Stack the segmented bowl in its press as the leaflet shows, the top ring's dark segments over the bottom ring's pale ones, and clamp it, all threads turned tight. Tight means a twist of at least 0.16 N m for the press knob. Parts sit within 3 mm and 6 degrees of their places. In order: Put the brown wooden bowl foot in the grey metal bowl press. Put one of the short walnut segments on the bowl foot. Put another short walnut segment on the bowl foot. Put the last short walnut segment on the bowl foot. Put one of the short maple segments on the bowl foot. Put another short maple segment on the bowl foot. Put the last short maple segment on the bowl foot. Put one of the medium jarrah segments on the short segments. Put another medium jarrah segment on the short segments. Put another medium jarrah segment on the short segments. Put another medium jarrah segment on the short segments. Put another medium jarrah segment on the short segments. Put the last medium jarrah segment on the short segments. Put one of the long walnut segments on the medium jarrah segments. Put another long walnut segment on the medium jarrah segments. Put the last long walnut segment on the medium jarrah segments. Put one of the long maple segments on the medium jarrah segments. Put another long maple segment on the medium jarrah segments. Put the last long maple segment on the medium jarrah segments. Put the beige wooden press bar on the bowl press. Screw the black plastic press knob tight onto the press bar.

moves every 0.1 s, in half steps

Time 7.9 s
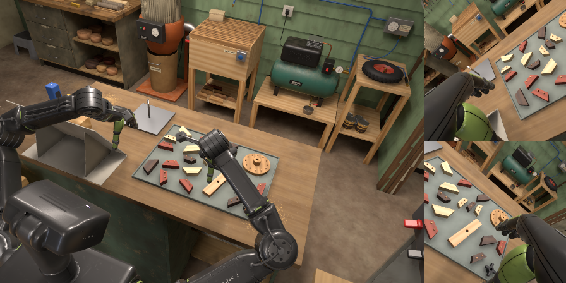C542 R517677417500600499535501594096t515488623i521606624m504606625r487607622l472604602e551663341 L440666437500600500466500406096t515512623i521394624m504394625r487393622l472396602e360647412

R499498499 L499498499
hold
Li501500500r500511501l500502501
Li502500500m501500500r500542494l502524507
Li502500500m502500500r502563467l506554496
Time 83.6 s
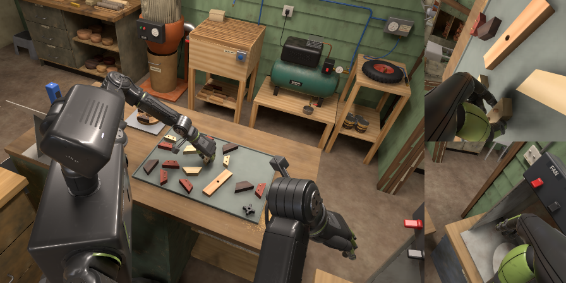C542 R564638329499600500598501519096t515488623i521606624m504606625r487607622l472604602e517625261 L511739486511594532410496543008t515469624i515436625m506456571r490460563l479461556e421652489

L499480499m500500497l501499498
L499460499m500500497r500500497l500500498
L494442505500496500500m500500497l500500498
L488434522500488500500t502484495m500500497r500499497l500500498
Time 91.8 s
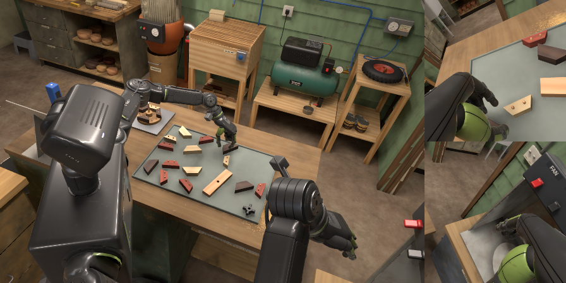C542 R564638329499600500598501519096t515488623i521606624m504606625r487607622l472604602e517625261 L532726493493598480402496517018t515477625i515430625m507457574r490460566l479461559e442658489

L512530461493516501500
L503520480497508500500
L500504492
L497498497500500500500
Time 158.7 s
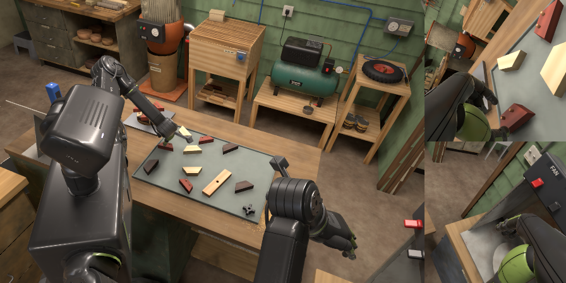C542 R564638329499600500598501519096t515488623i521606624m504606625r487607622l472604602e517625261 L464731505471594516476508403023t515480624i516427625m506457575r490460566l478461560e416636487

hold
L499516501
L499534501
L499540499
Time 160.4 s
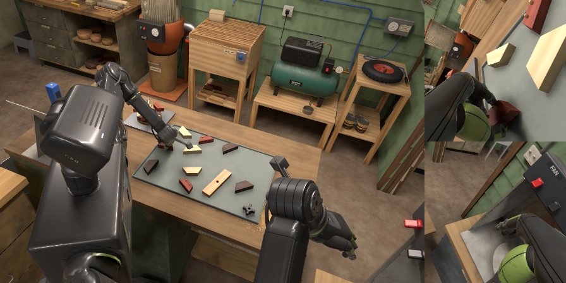C542 R564638329499600500598501519096t515488623i521606624m504606625r487607622l472604602e517625261 L464738505470594515475508403013t515473624i515434625m506457570r490460562l479461556e418641488

L497444500500502500500m500500497r500500497l500500498
L490432507500504500500
L469432529500512500500m500500497r500499497l500499498
L449436557500522500500e460398455
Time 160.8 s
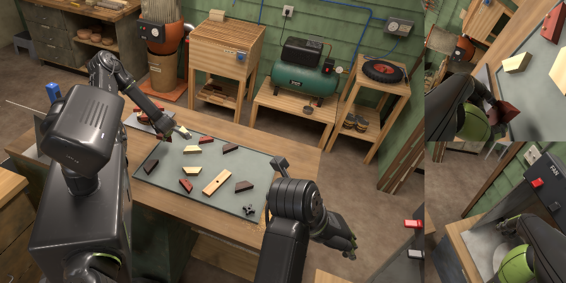C542 R564638329499600500598501519096t515488623i521606624m504606625r487607622l472604602e517625261 L462726508471594517471508405013t515473624i515434625m506457566r490460559l479460553e414627484

L433446575500530500500m500500497l500499498
L423456581500534500500m500499498r499499499
L418464583500538500500e453452453
L416472583499538499500e429490460
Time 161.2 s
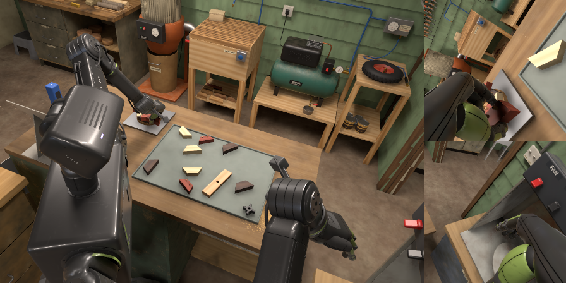C542 R564638329499600500598501519096t515488623i521606624m504606625r487607622l472604602e517625261 L446716526476594523448508415013t515473624i515434625m506456563r490459557l478459552e405611473

L414482578499538499500t502483495m500499499r500499499l500499499e417522468
L416490574500538500500e424540478
L425504563500532500500e445548491
L438516551501526499500
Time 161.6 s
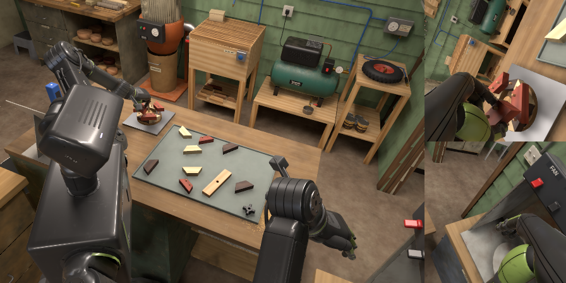C542 R563638329499600500598501519096t515488623i521606624m504606625r487607622l472604602e517625261 L429715543483594528427507432013t515473624i515433625m506455563r490458556l478458551e390618468

L464528529501518499500
L484532512500510500500
L496520501
hold
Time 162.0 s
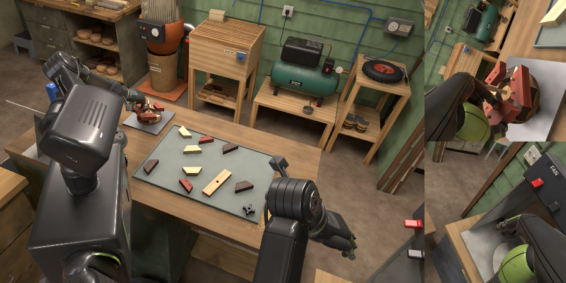C542 R564638329499600500598501519096t515488623i521606624m504606625r487607622l472604602e517625261 L424721548486595530421508439013t515473624i515433625m506455563r490458556l478458551e386626469

L500498497
hold
hold
L503502500503500503500
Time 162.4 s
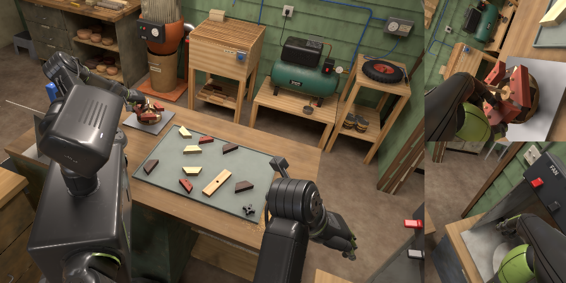C542 R564638329499600500598501519096t515488623i521606624m504606625r487607622l472604602e517625261 L424721547486594530422508438013t515473624i515433625m506455563r490458556l478458551e386626469

L503506500504500507500
L504508499503500509500
L506506500503500509500
L506506500501500507500
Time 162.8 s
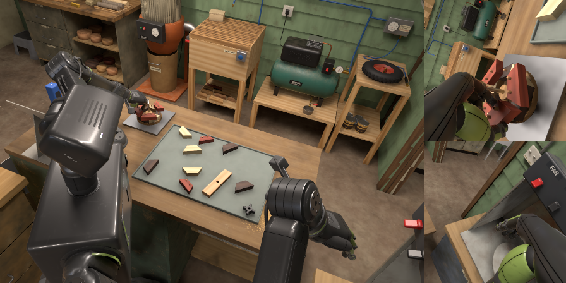C542 R564638329499600500598501519096t515488623i521606624m504606625r487607622l472604602e517625261 L425723548481593532421505439013t515473624i515433625m506455563r490458556l478458551e388626471

L506506500
L504506502
L503506500
L500504500
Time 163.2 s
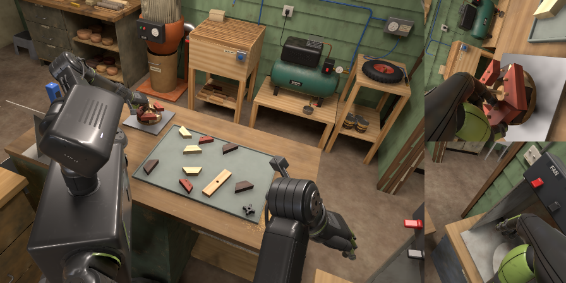C542 R564638329499600500598501519096t515488623i521606624m504606625r487607622l472604602e517625261 L426725549479593532421503439013t515473624i515433625m506455563r490458556l478458551e389627472

L500502500e494512500
L500502500
L499504499
L500506497
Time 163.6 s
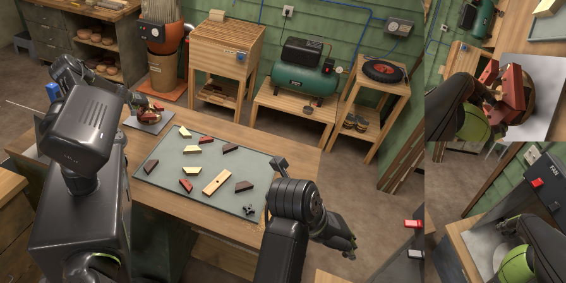C542 R564638329499600500598501519096t515488623i521606624m504606625r487607622l472604602e517625261 L426726549479593532421503439013t515473624i515433625m506455563r490458556l478458551e388630472

L500506497
L500506497
L499504499
hold
